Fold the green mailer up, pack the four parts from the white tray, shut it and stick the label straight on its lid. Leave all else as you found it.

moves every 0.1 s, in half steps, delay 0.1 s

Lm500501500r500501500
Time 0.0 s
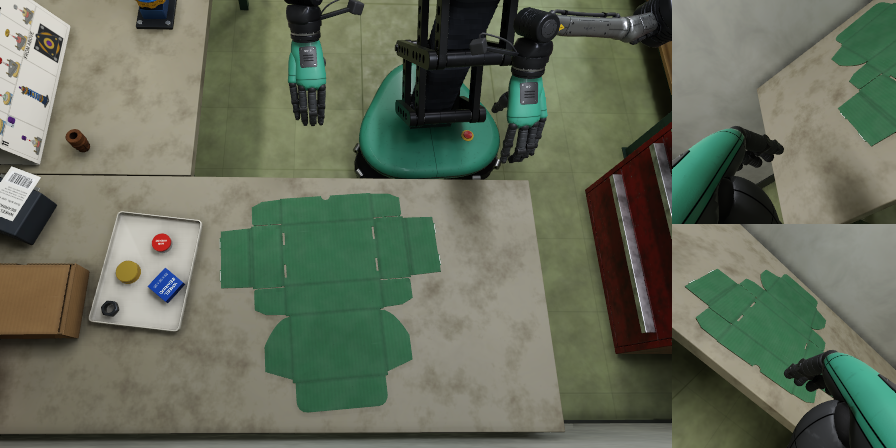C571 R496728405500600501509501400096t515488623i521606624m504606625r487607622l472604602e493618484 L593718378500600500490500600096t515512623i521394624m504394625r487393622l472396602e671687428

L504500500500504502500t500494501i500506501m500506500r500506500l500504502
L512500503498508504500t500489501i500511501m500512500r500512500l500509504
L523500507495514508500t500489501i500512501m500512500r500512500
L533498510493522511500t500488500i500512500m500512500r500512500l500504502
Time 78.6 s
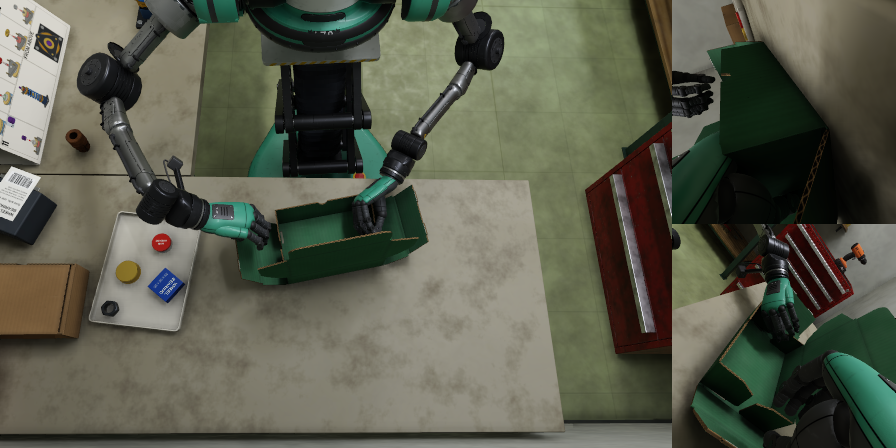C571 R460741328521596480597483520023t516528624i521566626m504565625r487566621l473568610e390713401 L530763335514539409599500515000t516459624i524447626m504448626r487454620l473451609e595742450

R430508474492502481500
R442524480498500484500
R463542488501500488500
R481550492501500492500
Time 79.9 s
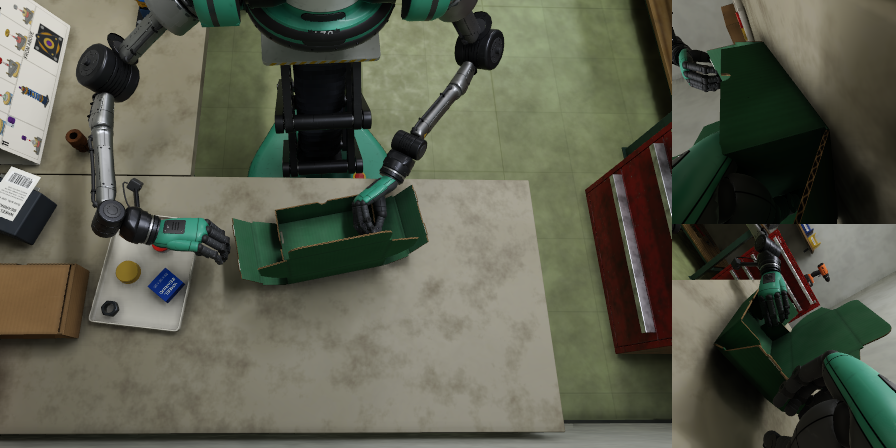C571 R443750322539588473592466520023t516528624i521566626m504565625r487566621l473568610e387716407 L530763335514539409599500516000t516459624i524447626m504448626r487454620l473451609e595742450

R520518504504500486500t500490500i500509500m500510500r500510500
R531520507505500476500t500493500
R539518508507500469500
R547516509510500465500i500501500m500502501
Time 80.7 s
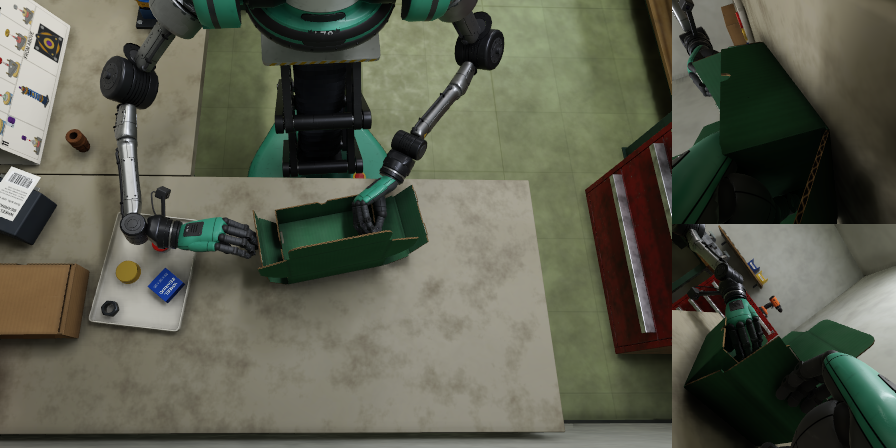C571 R459754327568570479573434516044t515517624i521576626m504577626r487577622l473578610e394727409 L530763335514539409599500516000t516459624i524447626m504448626r487454620l473451609e595742450

R549504507504500484500
R549500507503500490500
R549494507i500501500
R549490507500500502500
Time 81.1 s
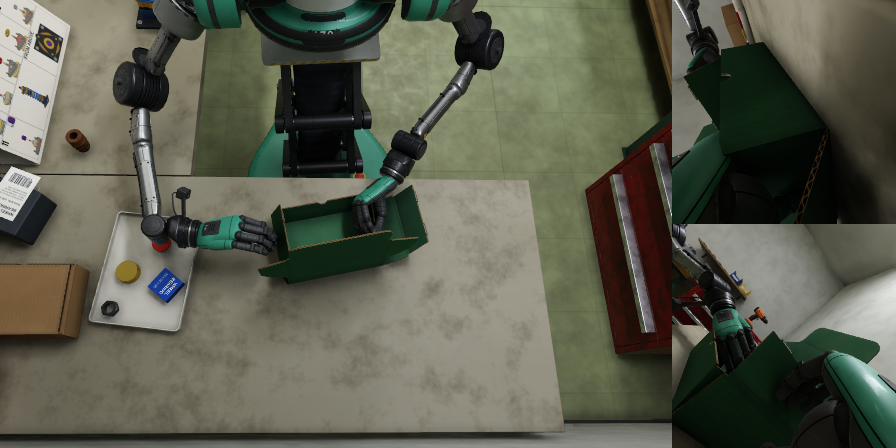C571 R470754329575563481566426514044t515517624i521575625m504577626r487577622l473578610e399732410 L530763335514539409599500516000t516459624i524447626m504448626r487454620l473451609e595742450

R547490509499500510500
R545496509496500520500i500503500
R538504506491502527500e483480492
R528510503488502533500
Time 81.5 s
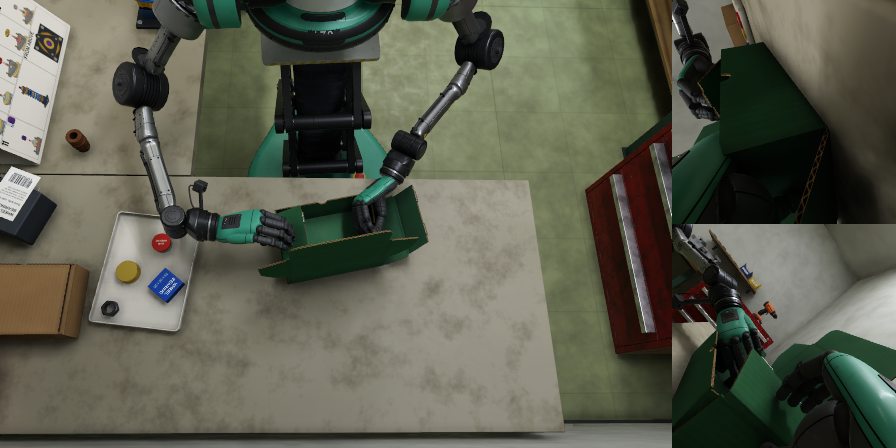C571 R479752331568570479573433516044t515517624i521575625m504577626r487577622l473578610e399732410 L530763335514539409599500516000t516459624i524447626m504448626r487454620l473451609e595742450

R518512500488504535500i501502500
R516516500486504535500
R514518500485504531500t501502500
R510516497485504525500
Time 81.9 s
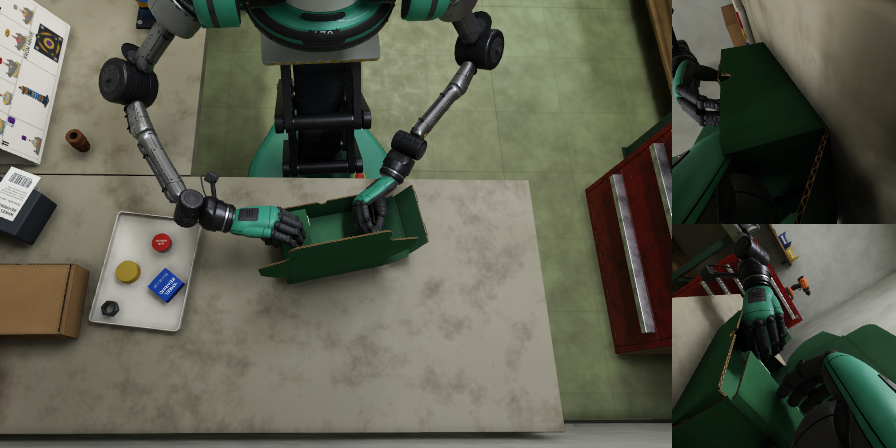C571 R482755331549582470587455519047t514515624i521577625m504577626r487577622l473578610e394726408 L530763335514539409599500516000t516459624i524447626m504448626r487454620l473451609e595742450

R508512497490504517500t501503500m500499500r500497500l500498500
R504508496495502510500t501508499i500497500m500497499r500495500l500496500
Rt501509499i499496500
R502506496
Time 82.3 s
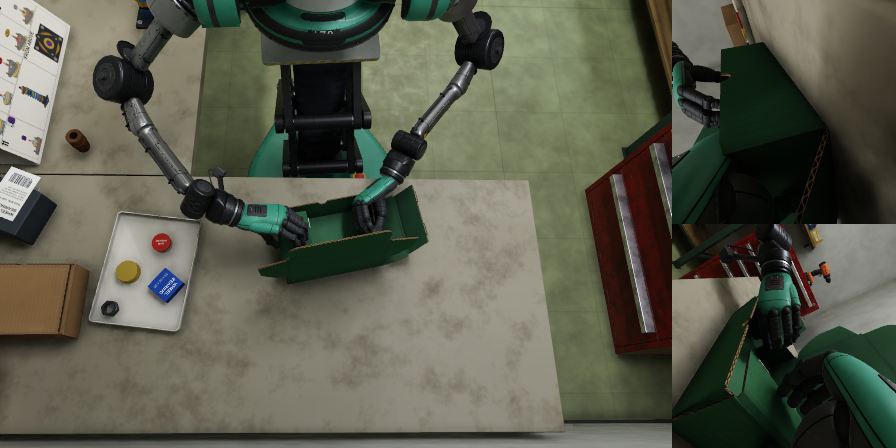C571 R482756331539584463592466520046t514516624i521578625m504575625r487573622l473576610e393724408 L530763335514539409599500516000t516459624i524447626m504448626r487454620l473451609e595742450

hold
R504508496500500502500t501509499i500496500
R507518495493502511500t501511499i500495500m500499500
R507526493487502523500t501512499
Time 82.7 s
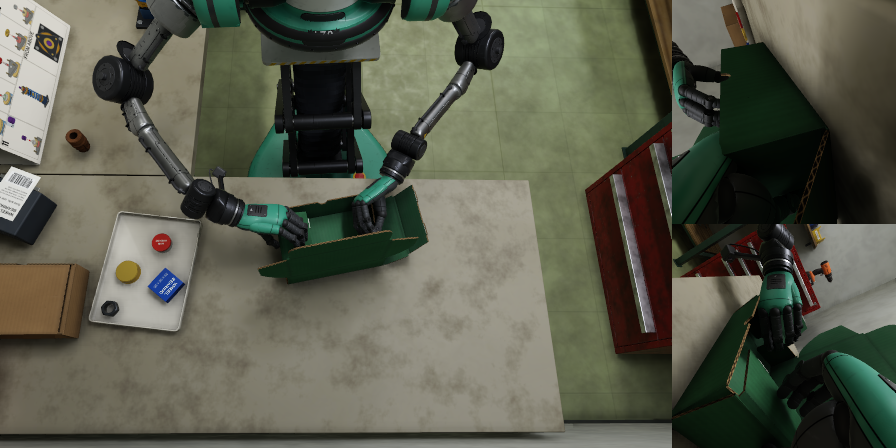C571 R482757331538585462592467520043t514517624i521577625m504574625r487572621l473574610e393723408 L530763335514539409599500516000t516459624i524447626m504448626r487454620l473451609e595742450

R507532491487502529500
R503532488487502529500i500496499m500499500
R502532486487500525500t503513498i500493499m500496500r500499500l499498500
R500530486490500521500t502514498i500493499r500497500l499496500
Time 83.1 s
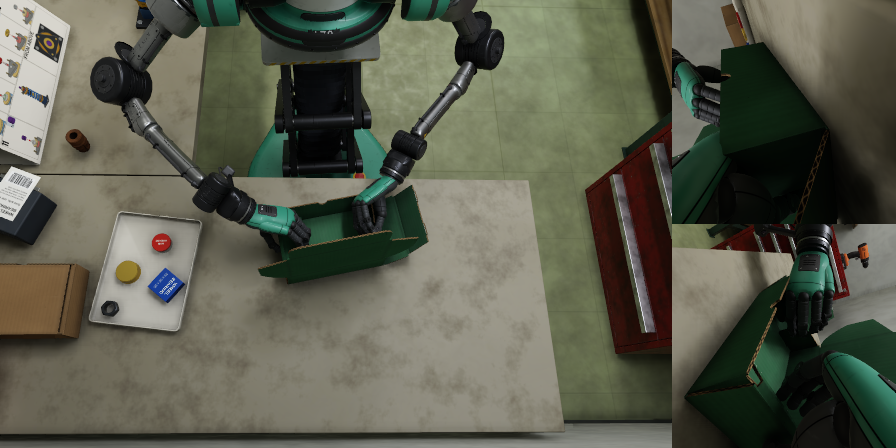C571 R482762329520586453597488521036t514522624i521573625m504573625r487572621l473574610e393722405 L530763335514539409599500516000t516459624i524447626m504448626r487454620l473451609e595742450

R500528486491500523500t502514497i500492499m500496499r500496500l500496500
R497524488492500521500t502514497i500492499m500496499r500496500l500496500
R494522485495500511500t501514497i500491499r500497500l500497500
R490522483498500500500t501514497i500491499m500497500
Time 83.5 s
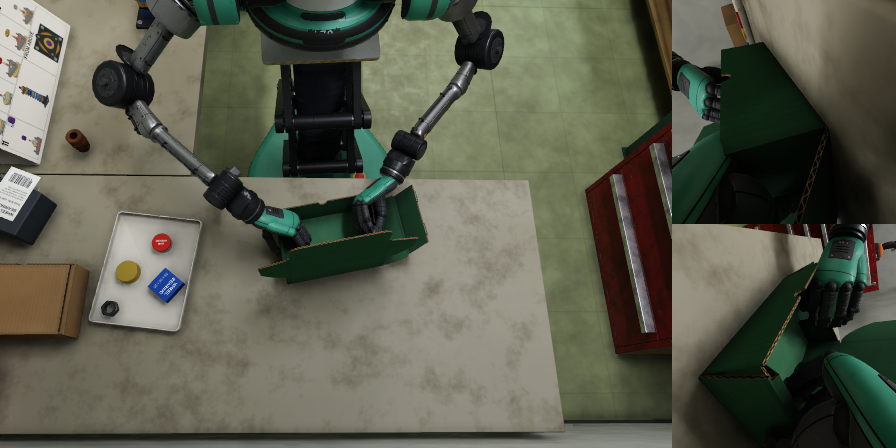C571 R481764328509584447598503521027t515527623i520571624m504568624r487567621l472570610e394722403 L530763335514539409599500516000t516459624i524447626m504448626r487454620l473451609e595742450

R486520482501502488500t501515496i500490498
R482520480502502480500t502516495m500497499
R482518480505502474500
R482516480507502473500t502515496i500488498m500495499e494508515
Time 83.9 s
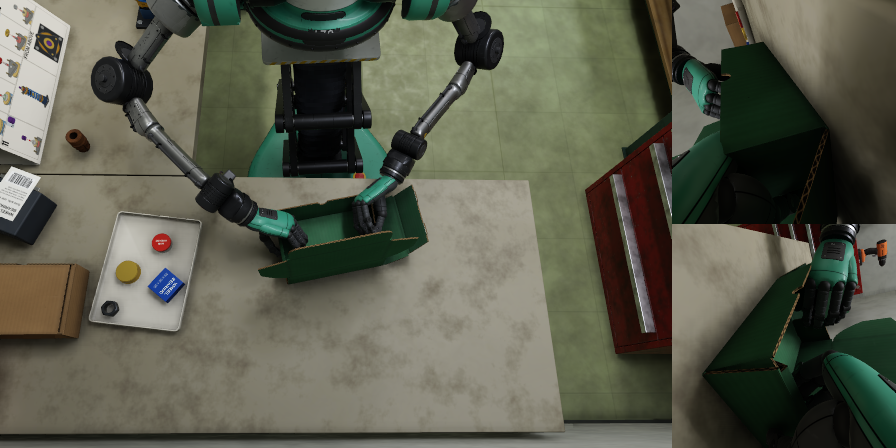C571 R480765327519583447597492522024t515532622i521572625m504569625r487566621l472568610e393722406 L530763335515539409599500516000t516459624i524447626m504448626r487454620l473451609e595742450

R484514482509502471500t503514496i499486497m500493498 L504532498
R486514482509502473500i499484497m500492498r500496499
R490512485506502485500t504513496m501490497
Rt505514495i499482496m501488496r501493498l500498500
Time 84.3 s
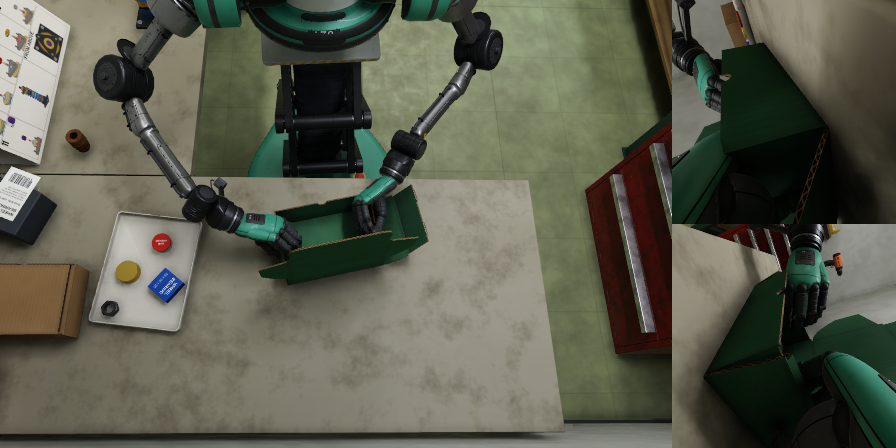C571 R479766327535580452593471521021t513535621i521572625m504571626r487569622l472568610e392724409 L530763335515539409599500516000t516459624i524447626m504448626r487454620l473451609e595742450

R494510485496504504500t505515495i499482495m500487496
R493510487487504507500t505516495i499481495
R495512487481506512500t505517494
R495512487474508513500t506518494i499481495
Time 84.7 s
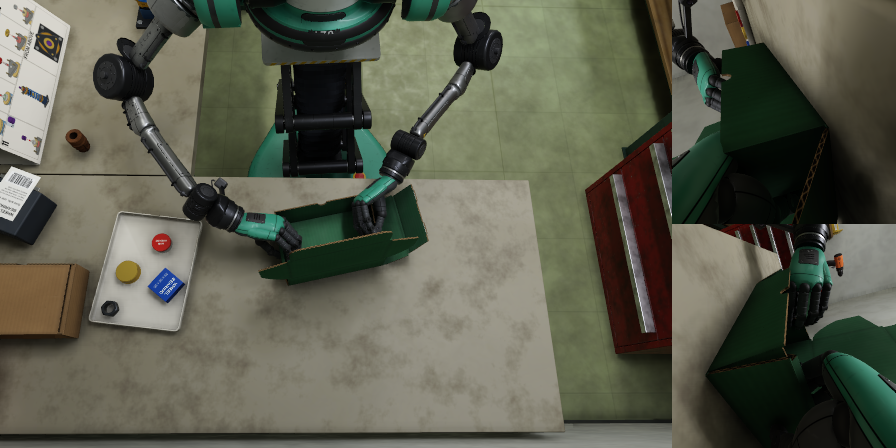C571 R479766326533578447594475522020t514536621i521572625m504570625r488568622l472566610e392725410 L530763335515539409599500516000t516459624i524447626m504448626r487454620l473451609e595742450

R495512487472508515500t505520493i499480495m501488496r500494498
R495514487472508515500
R495518487470506513500t504522491i499479494m501488496
R495520487471504509500
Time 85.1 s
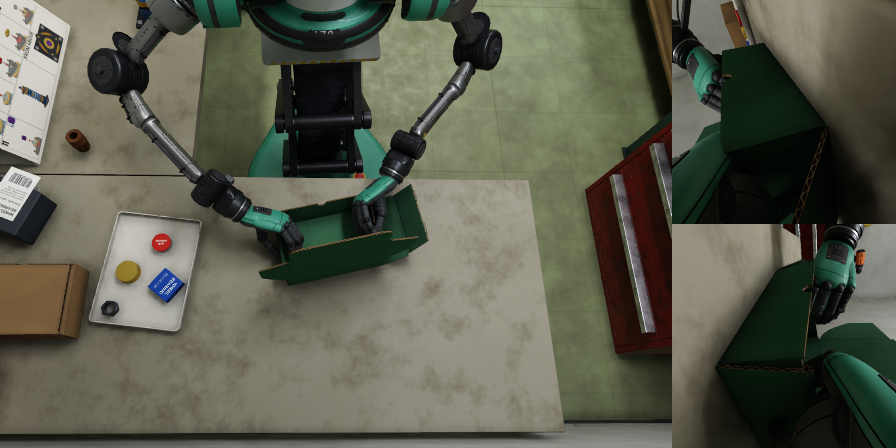C571 R479765326523568431597489522020t516535622i522571625m504568625r488564621l472566610e389723412 L530763335515539409599500517000t516459624i524447626m504448626r487454620l473451609e595742450

R493522487477504508500
R493520487483504506500
Rt502524489i499481495m500491496r500499500
hold
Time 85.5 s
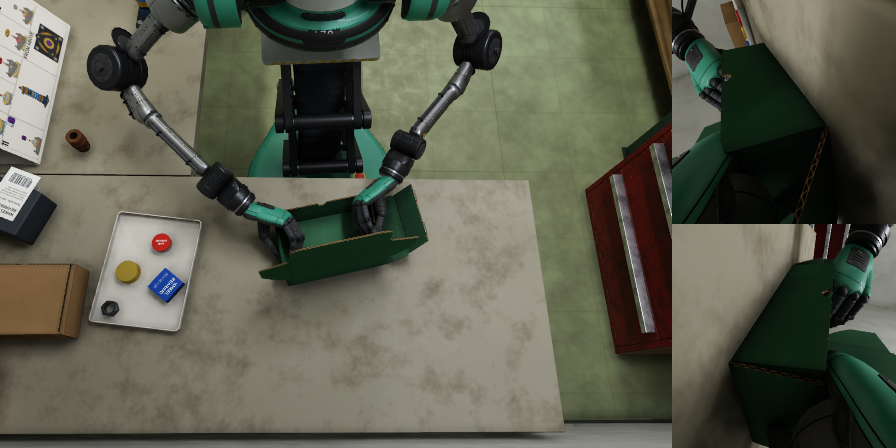C571 R479765326521557421597495522019t516535622i521571625m504567625r488562620l472566610e388724415 L530763335515539409599500517000t516459624i524447626m504448626r487454620l473451609e595742450

hold
R492520485
R492522485
R494524485
R494526485
R494528485
hold
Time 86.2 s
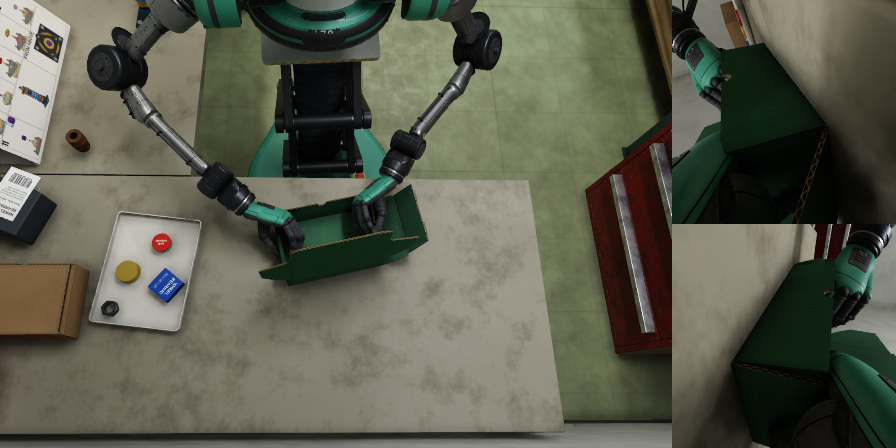C571 R479766326521557421597495522019t515535622i521571625m504567625r488562620l472566610e388724416 L530763335515539409599500517000t516459624i524447626m504448626r487454620l473451609e594742450

R492528485
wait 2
R496524485508502505500t503521491i500483496m500492497
R498520486517502508500t502516494i500485497m500494498
R502512486527500509500t502513496i500487498m501495499r500500501
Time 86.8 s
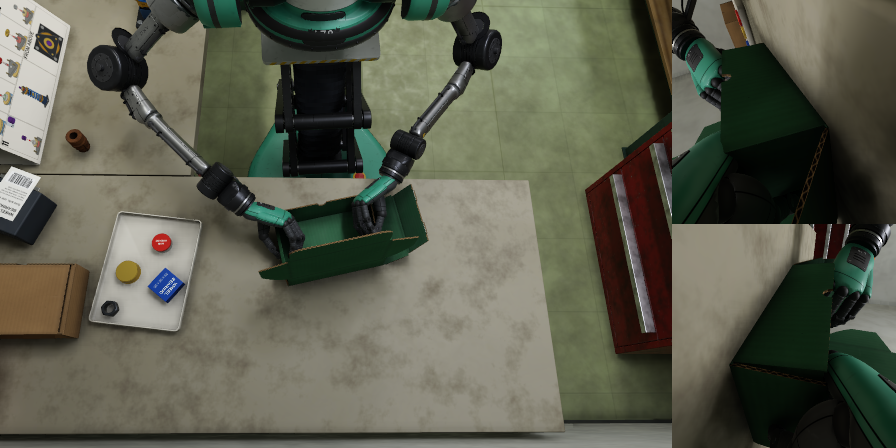C571 R479766326521560423597494522019t515534622i520571625m503567625r488562620l472566610e388724415 L530763335515539409599500517000t516459624i524447626m504448626r487454620l473451609e594743450

R503506488533500510500t502511497i500489498m501496499
R505504490535500510500t501509497i500490498m501497499
R507504493533500510500t501508498i500492499
R506508497527500511500t500508498i501494499m500499500r500501500
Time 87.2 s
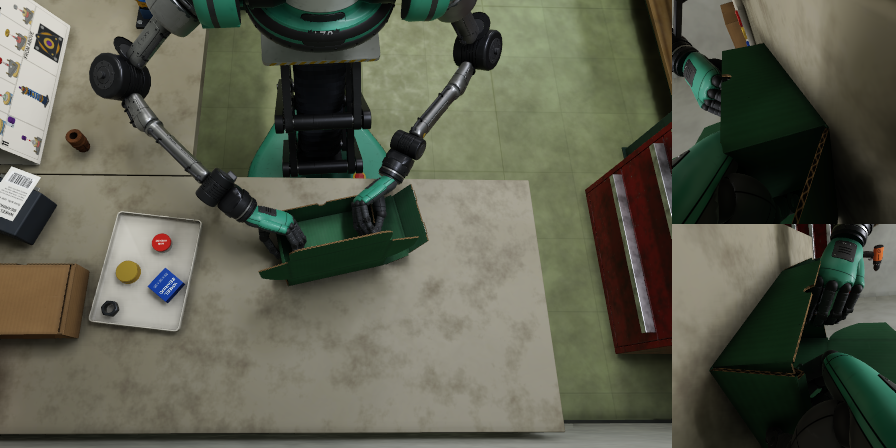C571 R480765326518576438598495521021t516532623i520569625m504566624r488562621l472566610e391723410 L529763335515539409599500516000t516459624i524447626m504448626r487454620l473451609e595742450

R504512498523500513500t500511497
R504516498519500512500t501513496
R504516500515500510500
R502516500t502512496i500495499r500499500
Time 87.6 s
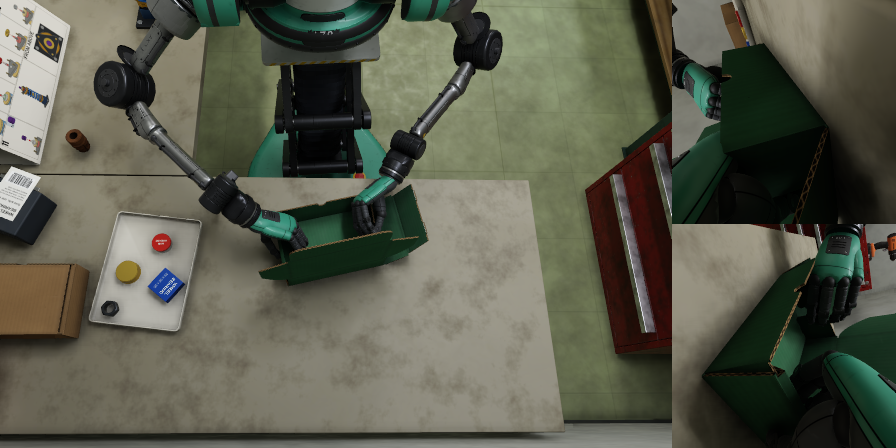C571 R480765326512585449598499521022t514530623i521569625m504566624r488563621l472566610e394723404 L529763335515539409599500516000t516459624i524447626m504448626r487454620l473451609e595742450

hold
Rt503514496
Rt504516495i500493498
Rt505522493i500490498m500497499
R500514498498500504500t506529488i500486496m500494498
R498512496492498503500t506530487
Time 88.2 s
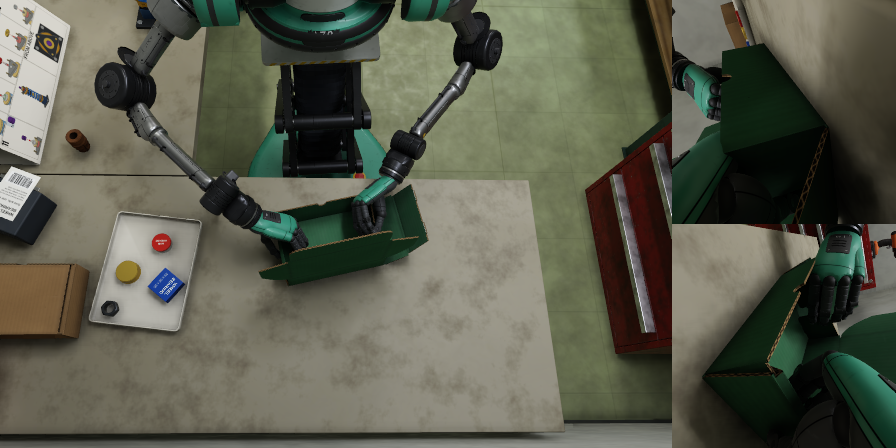C571 R480766327511586450598500520022t514531623i520568625m504566624r488562621l472566610e395723403 L529763335515539409599500516000t516459624i524447626m504448626r487454620l473451609e595742450

R496512496494498495500t506530487i500484496m500492498r500496499l500498500
R493512493500500484500
R489510491505500474500
R487510489507500471500i500483495m501491497r500495498
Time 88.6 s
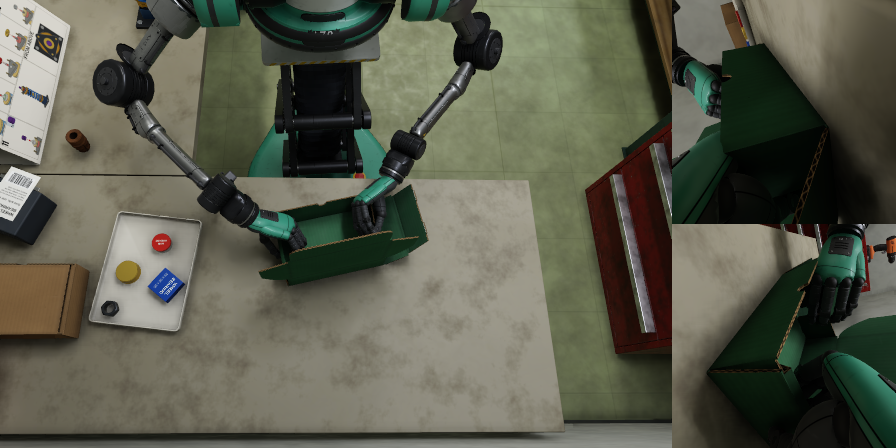C571 R479766326515583446598496521018t514534622i520568625m503566625r487562621l472565610e393723406 L529763335515539409599500516000t516459624i524447626m504448626r487454620l473451609e595742450

R487510489509502469500
R489508487511502471500t507525489i500482494m501489496r501492497
R491506489508502481500
R493506489t508523490i499482494m500487495l500497499
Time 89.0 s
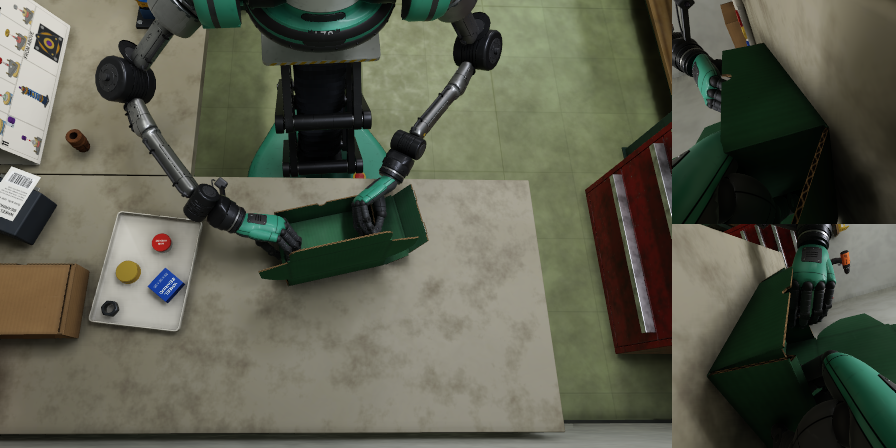C571 R479766326533581451594474521017t512537621i521569625m504568626r487567622l472565610e393726409 L530763335515539409599500516000t516459624i524447626m504448626r487454620l473451609e595742450

hold
hold
R495506489496504502500t509523491
R495506489489504505500e491492505
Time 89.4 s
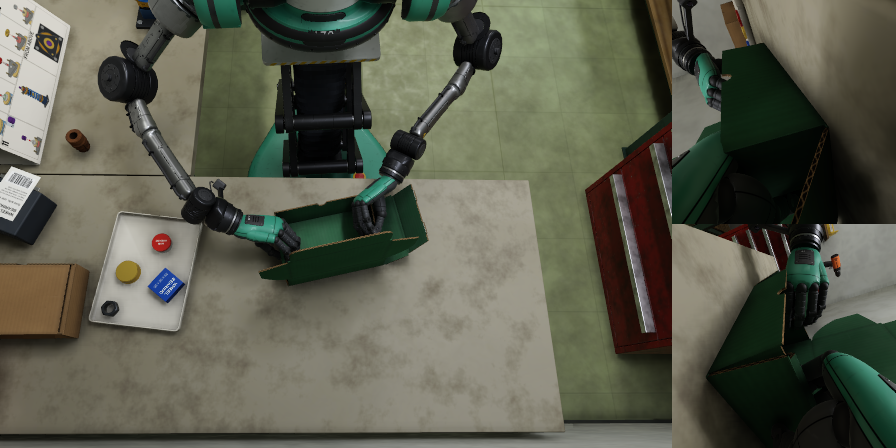C571 R479766326535580452594472521017t512537621i521568625m504568626r488567622l472566609e393726410 L530763335515539409599500517000t516459624i524447626m504448626r487454620l473451609e595742450

R495508489483506508500
R497508490477508512500
R497510490473508511500
R497510488473508511500
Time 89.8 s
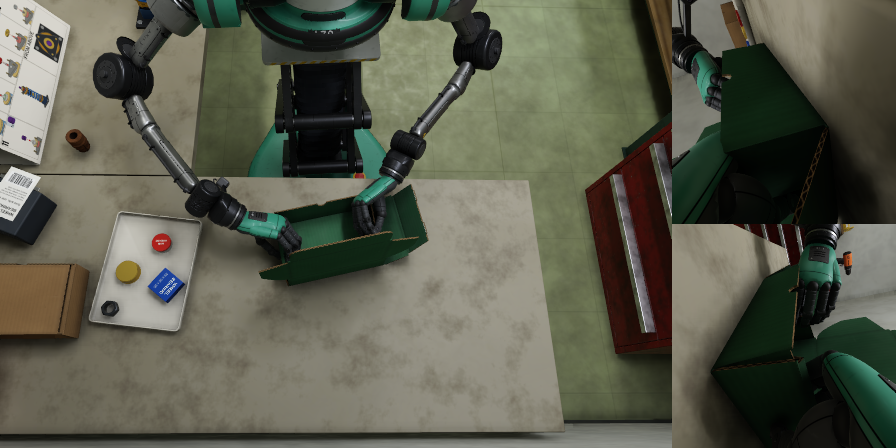C571 R479766326529576442596481522016t514537622i521568625m504568626r488565622l472563609e391724411 L530763335515539409599500517000t516459624i524447626m504448626r487454620l473451609e594742450

R497514490471506511500
R495516489471506509500
R495518489475506507500
R495518489481504506500
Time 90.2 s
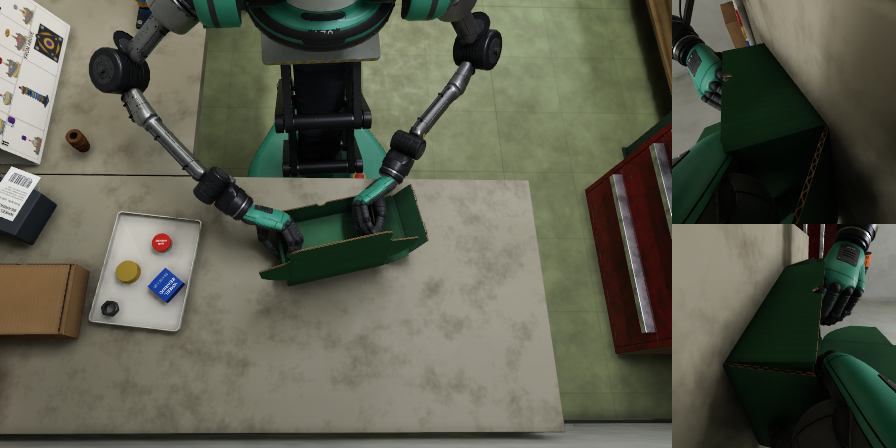C571 R479766326522564426597492522016t516536622i521568625m504566626r488562621l472562609e389724414 L530763335515539409599500517000t516459624i524447626m504448626r487454620l473451609e594742450

R493516487490502503500
R493516487
hold
hold
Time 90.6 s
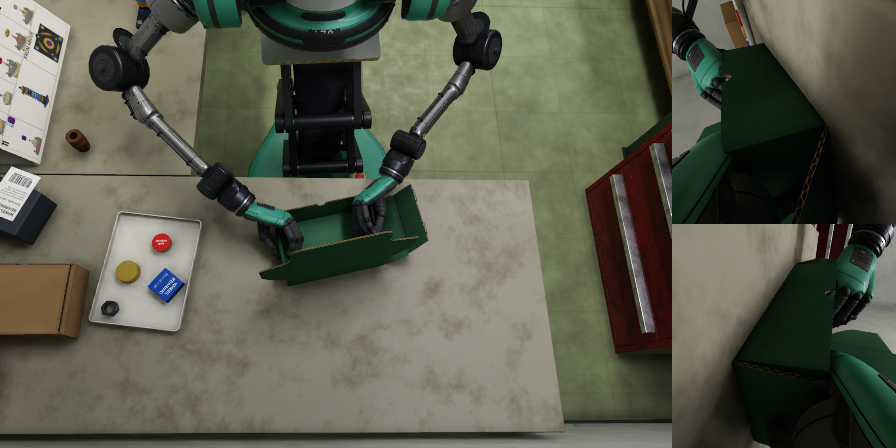C571 R479766326521558421597496522016t516536622i520568625m504565625r488561621l472562609e389724416 L530763335515539409599500517000t516459624i524447626m504448626r487454620l473451609e594742450

R493518487
R493520487
R493522487
R493524487t502525489i500482495m501491496r500498500
R493526487
hold
R493526487
Rr500496499
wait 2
R494528485r501498499 L504532498510502501500
L504532498514500502500
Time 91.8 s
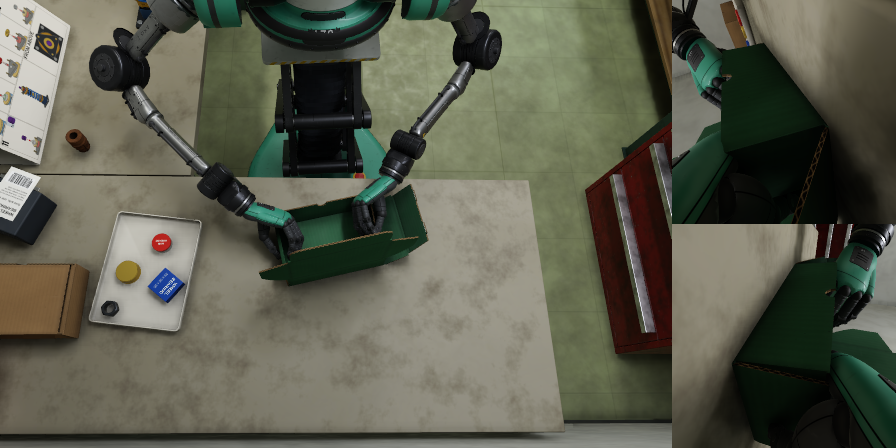C571 R479766326520558421597495522016t515536622i521568625m504565625r487561621l472562609e389724416 L530763335515539409599500517000t516459624i524447626m504448626r487454620l473451609e594742450

R496528481498500502500 L504532498518500502500
R496528479498498502500 L504532496522500504500
R496528479 L505530494522498504500
R496530479500498502500 L503530492520498502500
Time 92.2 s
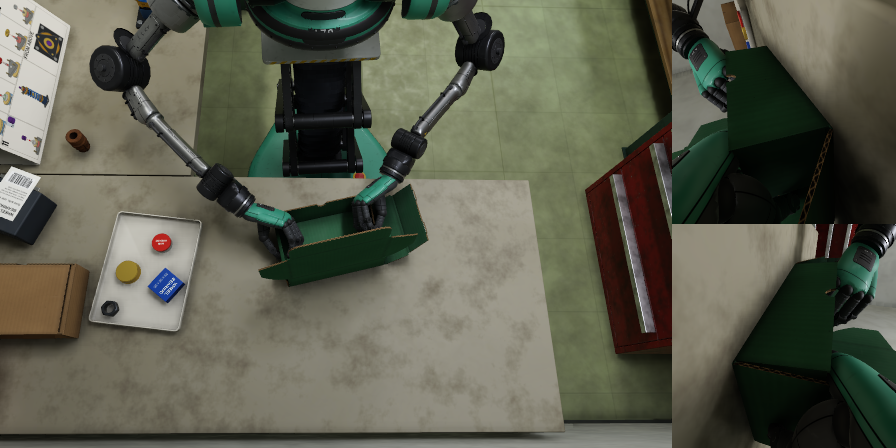C571 R479766325521558421597495523016t515536622i521568625m504565625r488561621l472562609e389725415 L530763336515544412599501517000t516459624i524447626m504448625r487454619l473451609e596742448

L503532492
hold
hold
R500526486506500505500t502513495i500491498m500496498r500499500 L505532492514498502500
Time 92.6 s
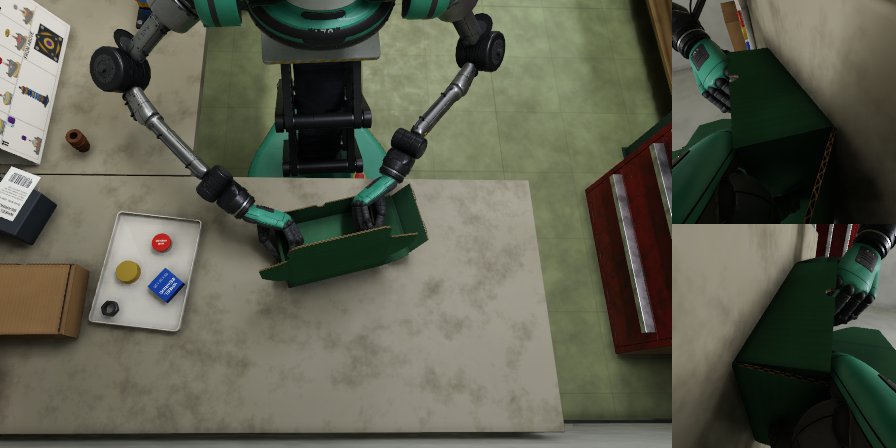C571 R479766325522558421597495523016t515536622i521568625m504565625r488561621l472562609e390724415 L529763336515546413599500517000t516459624i524447626m504448625r487455619l473451609e596741447

R501522488513498505500t500501500i500499500m500499500r500499500
R505516489523496509500t501500500i500500501m501500500r500501500
R509510491531496511500t500501500i500499500m501500500r500501500
R509504495535498512500t501503499i500498499m500499500r500500499
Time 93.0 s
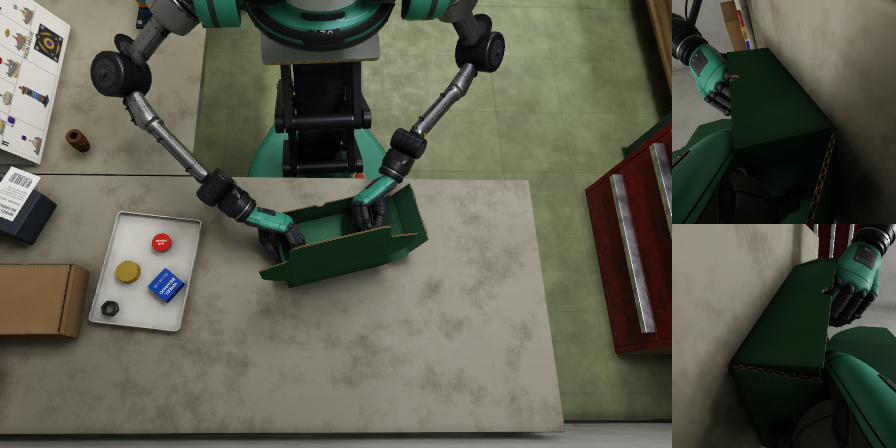C571 R480767325520567429597497525021t514532623i520570625m504566625r488562621l472562609e391724412 L529763336515546413598500517000t516459624i524447626m504448625r487455619l473451609e596742447

R506504499537500512500i500498499r500499500
R506508499537500514500t501500501i501500500m499500500r500503501l500504500
R504510498535500514500t502504500i501498500m500499500r500501501l500502500
R504512498529500511500t503511498i500496500m500498499
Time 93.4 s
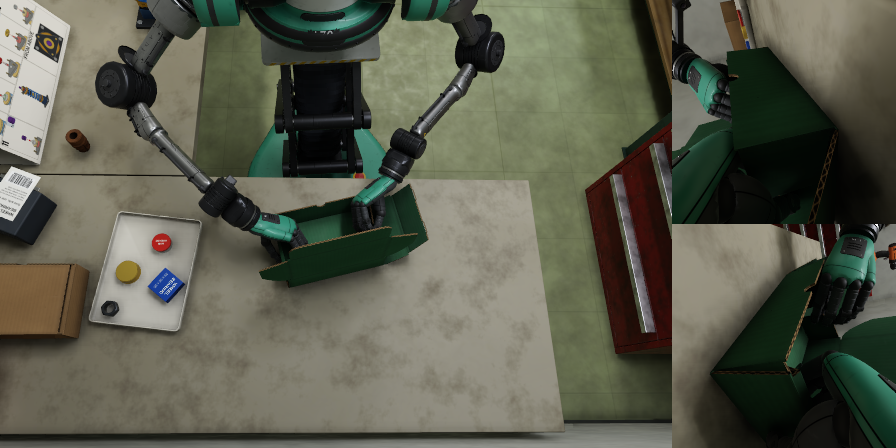C571 R480767325514584448597499525025t513528624i521569625m504566625r488563621l472564609e395723404 L529763336516547413598500518000t516459624i524447626m504448625r487455619l473451609e596742447

R502510498521500508500t504515496i500494499
R502510500513498505500t503512497i500496499
Rt503509498i500498500m500499500
Rt503507499i500499500
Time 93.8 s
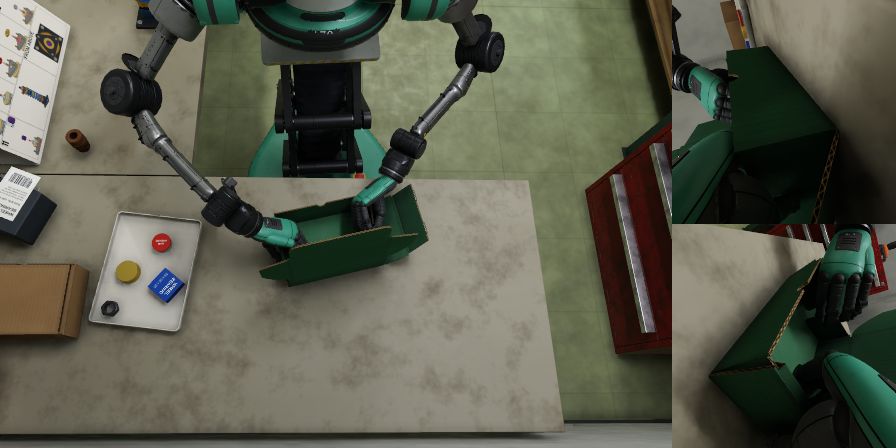C571 R480768326510590458597501525021t513530624i521567625m504565625r488563622l472565609e398723399 L529763336516547413598500518000t516459624i524447626m504448625r488455619l473451609e596742447

Rt504506499
Rt504509498
R500506498t505520494i500492498m500496499
R496506496502500496500t506532487i499486496m500493498
R494504495503500492500t506533485i499485495m501492497
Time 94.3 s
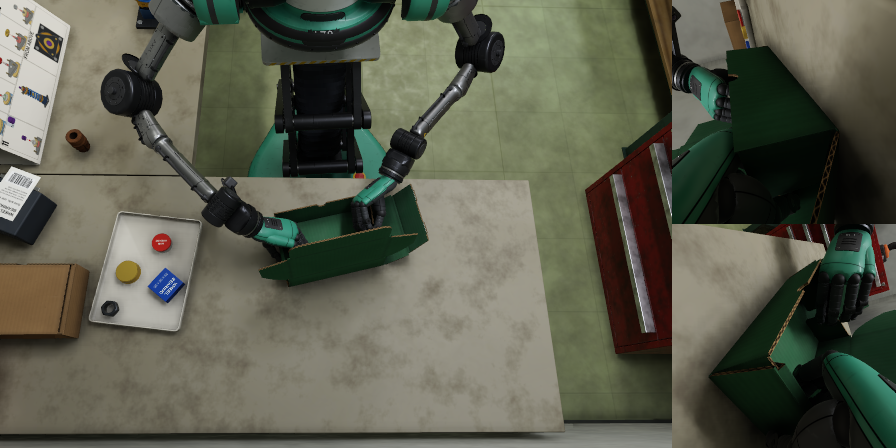C571 R480768326510590459597501525021t514531624i521567625m504565625r488563622l472565609e398723399 L529763336516546413598500518000t516459624i524447626m504448625r487455619l473451609e596742447

R494502495503500490500t506531486i499484495m501490497r500498500l500498500
R495500493503500490500i500484495m501489496r500494498
R495498491503500490500t505526488m500489496
R497496494503502490500i500483494r500493497
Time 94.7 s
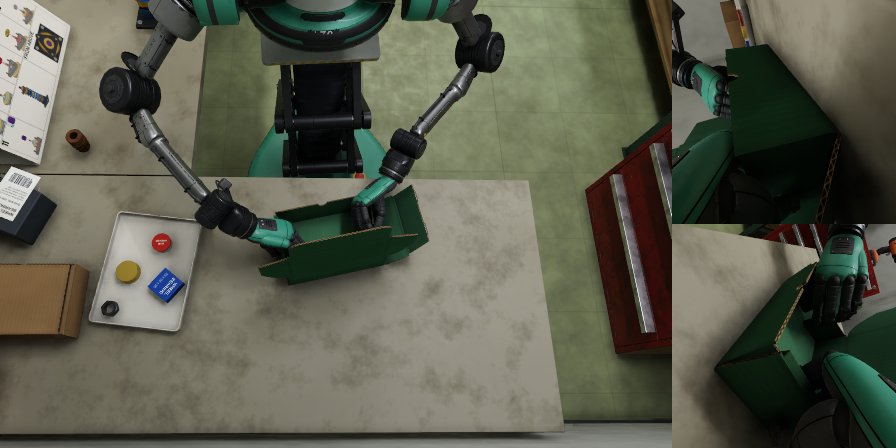C571 R479769326515590460597495525012t514538622i520565625m505565625r488563622l473563609e397723401 L529763336516546413598500518000t516459624i524447626m504448625r488455619l473451609e596742447

R497496494503502492500
hold
hold
hold
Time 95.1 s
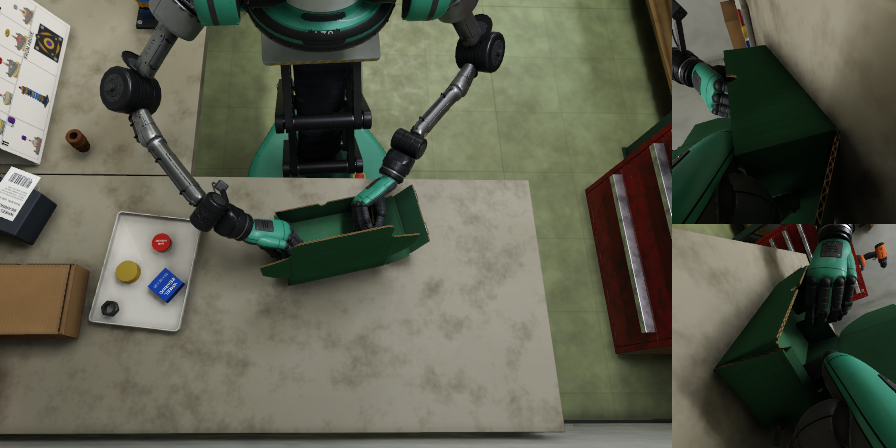C571 R479768326519590461596490525012t513538622i521565625m504565625r487564622l472563609e397724401 L529763336516546413598500518000t516459624i524446626m504448625r488455619l473451609e596742447

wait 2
R498502496492502497500
R498502498484504496500t506524489m500488495r501492497l500499500
R498504500474504497500
R498504500468506497500
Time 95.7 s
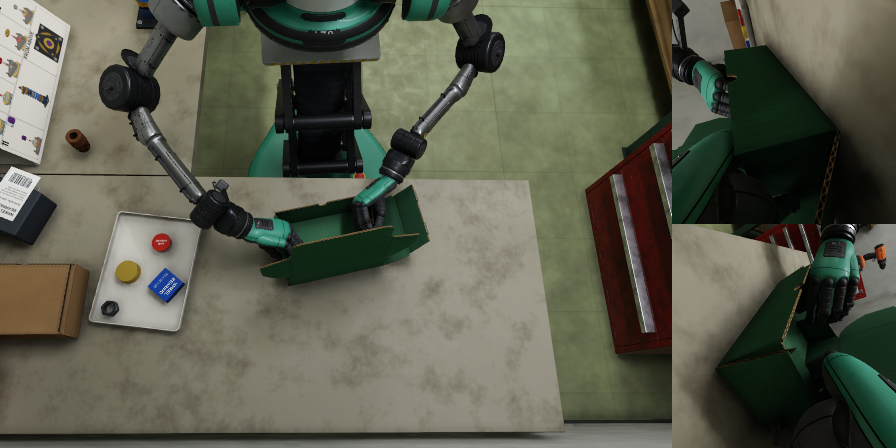C571 R479768326520588456596491525012t513538622i521565625m504565625r487564622l472563609e396724403 L529763336515547413598500518000t516459624i524446626m504448625r488455619l473451609e596742447

R498506500464506496500
R498510498464504496500
R498512498468502497500
R498514498476502497500
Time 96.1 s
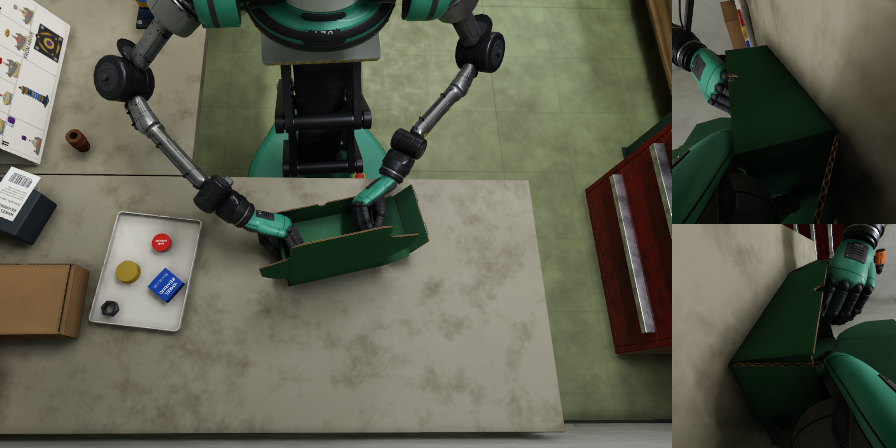C571 R479769326520575436597495524011t514538622i522564625m504564625r487562621l472562609e392725410 L529763336515547413598500518000t516459624i524447626m504448625r487455619l473451609e596742447

R498518496
R496526498t504526488i498485495r501496499l500499500
R496530498494500499500
R496532496t503527487i499486495m500492497r500497499
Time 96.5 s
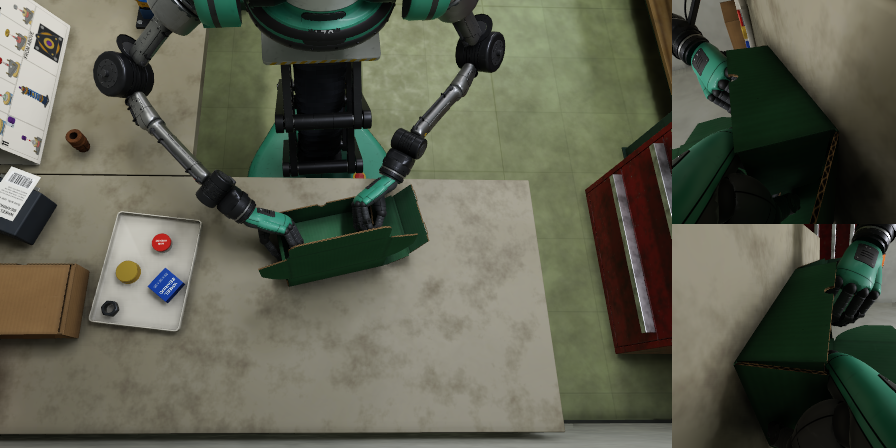C571 R479768326520569430597496523011t516537623i521564624m504563625r488561621l472562609e391725412 L530763336515546413598500517000t516459624i524447626m504448625r487455619l473451609e596741447

hold
L505532494
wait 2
R496534496494498499500
hold
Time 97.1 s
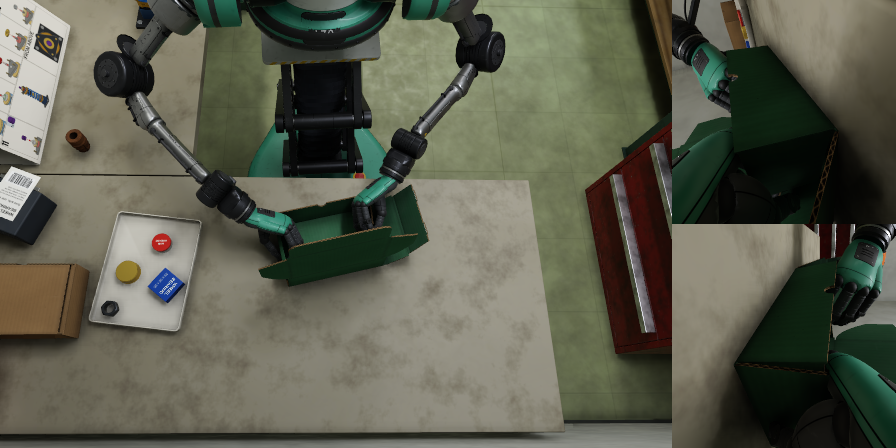C571 R479769326519570431597496523011t515538622i521564624m503563625r487562621l473561609e391725412 L530763336515546413598500517000t516459624i524447626m504448625r487455619l473451609e596741447

R496538498498498500500
R496540498500498500500
R498544498502498502500
R498546498502498502500
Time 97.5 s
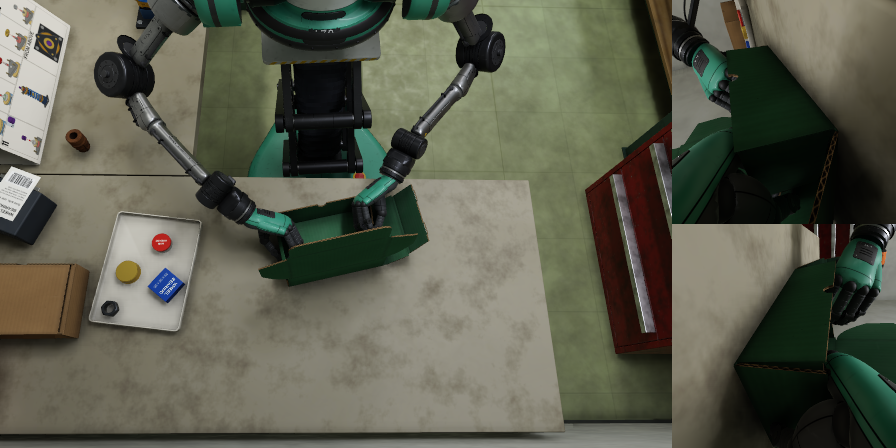C571 R479769326519571433597496523010t514538622i521563624m503563625r487562621l473561609e392725412 L530763336515546413598500517000t516459624i524447626m504448625r487455619l473451609e596741447

R496546498502498502500
R496548498504498502500
hold
hold
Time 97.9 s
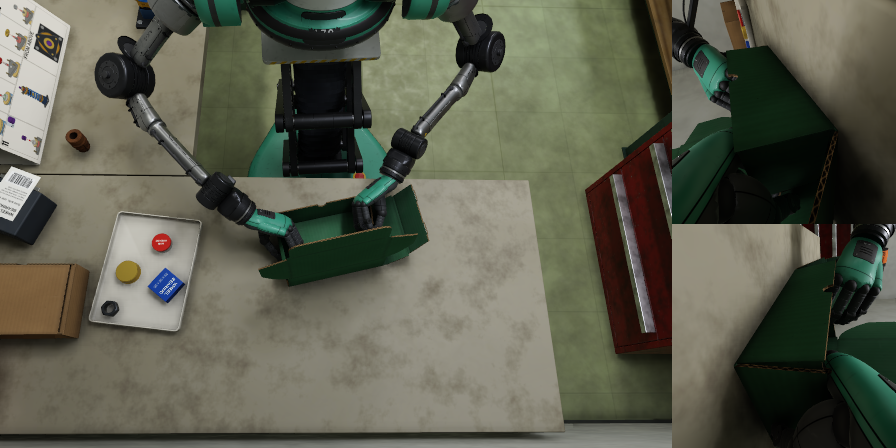C571 R479769326518573434597496523010t513538622i520563624m503563625r487562621l473561609e392725411 L530763336515546413598500517000t516459624i524447626m504448625r487455619l473451609e596741447

Rt505520492i500490497m501494498r501498499
R498546498500498500500t502507498i500496499m500498499r500499500
R498546496498498500500t500499500i500501500m500501500r500501500l500501500
R496546496t500499500i500501500m500501500l500502500
R497544494494498501500t501499500i500502500m500502500r500502500l500503500
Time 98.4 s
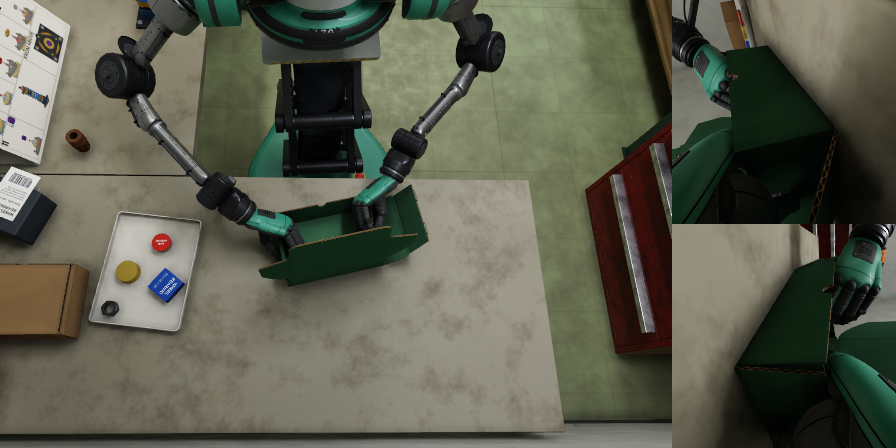C571 R479770326519573435597495522014t512535623i520565624m503564625r487563621l473562609e392726411 L530763336515546413598500517000t516459624i524447626m504448625r487455619l473451609e596741447

R497544494i500501500r500502500l500503500
Ri500501500m500501500r500502500
R497542494490496499500t501500499m500501500
hold
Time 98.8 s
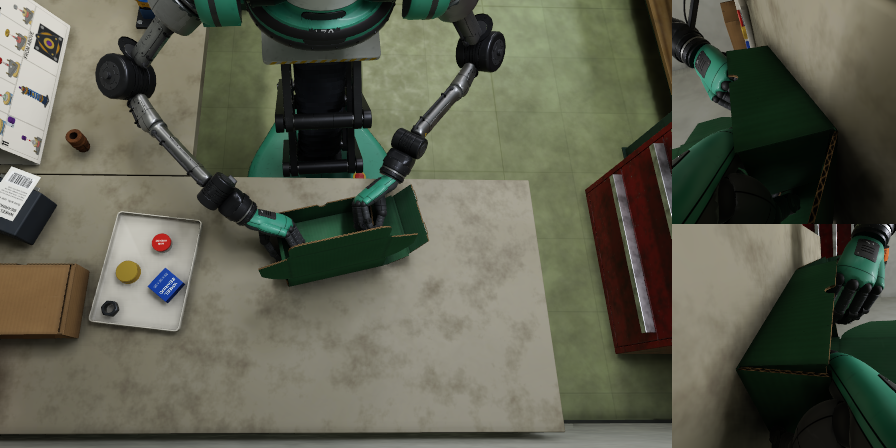C571 R479770326518574435597496522018t512534623i520567624m503566625r487565621l473565609e393726411 L530763336515546413598500517000t516459624i524447626m504448625r487455619l473451609e596741447

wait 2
Rt503497502i501503501m501498500r500498501l500498500
Rt503498502m501496500r500496501l500496500
R497538494492496499500t502499502m501500500r500496500l500496500
Rt500502501r500499500l500496500
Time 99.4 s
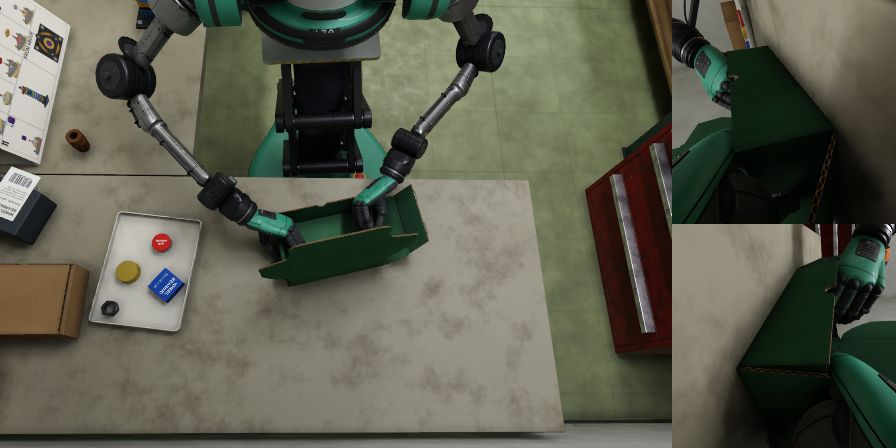C571 R479770326518574435597496522021t515531623i520568625m504566625r487564622l473564609e392726411 L530763336515546413598500517000t516459624i524447626m504448625r487455619l473451609e596741447

R494536495t500503501l500496500
R494536495494498499500t500504500l500496500
R494534495t500505500l500501500
R496532496t500502499l500503500
